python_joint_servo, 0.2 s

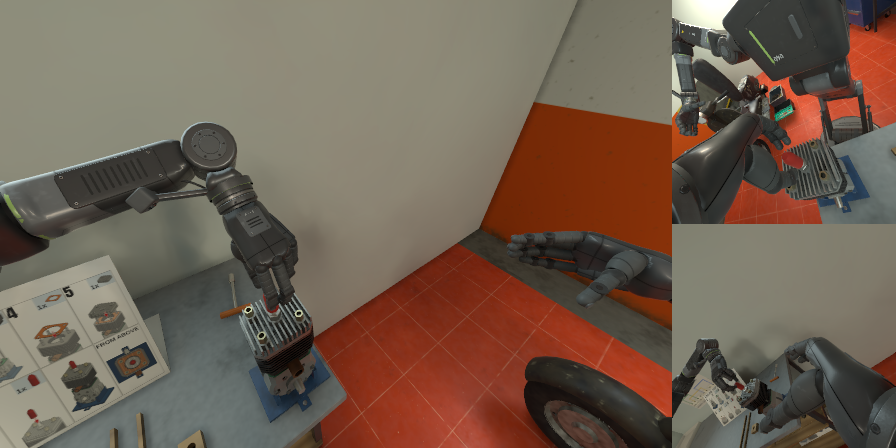R joints 25 127 -62 118 33 60 137, 280 -353 371, 1 98 -17, 100 -2 -6, 96, tips 15 -12 123, 21 106 124, 4 106 125, -13 107 122, -28 104 102. L joints 99 30 -88 93 138 -89 -78, 350 55 309, -6 -2 -100, 80 60 -6, 37, tips 15 -21 124, 24 -72 126, 6 -72 125, -10 -40 66, -21 -39 60. Torso joints 383. Base. Camera 77 -15 639, 79 -12 -61, -15 -99 0
right.servo_j([0.444, 2.220, -1.080, 2.057, 0.584, 1.049, 2.386])
right.gripper.move(0.096)
right.move_thumb(0.015, -0.012, 0.123)
right.move_index(0.021, 0.106, 0.124)
right.move_middle(0.004, 0.106, 0.125)
right.move_ring(-0.013, 0.107, 0.122)
right.move_little(-0.028, 0.104, 0.102)
left.servo_j([1.731, 0.526, -1.535, 1.620, 2.408, -1.555, -1.358])
left.gripper.move(0.037)
left.move_thumb(0.015, -0.021, 0.124)
left.move_index(0.024, -0.072, 0.126)
left.move_middle(0.006, -0.072, 0.125)
left.move_ring(-0.010, -0.040, 0.066)
left.move_little(-0.021, -0.039, 0.060)
torso.move(0.383)
base.move(0.000, 0.000, 0.000)

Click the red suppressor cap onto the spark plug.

right.servo_j([0.445, 2.223, -1.078, 2.057, 0.585, 1.051, 2.389])
left.servo_j([1.805, 0.528, -1.516, 1.592, 2.474, -1.610, -1.333])
left.move_middle(0.007, -0.072, 0.125)
left.move_ring(-0.010, -0.041, 0.065)
left.move_little(-0.021, -0.039, 0.059)
torso.move(0.382)
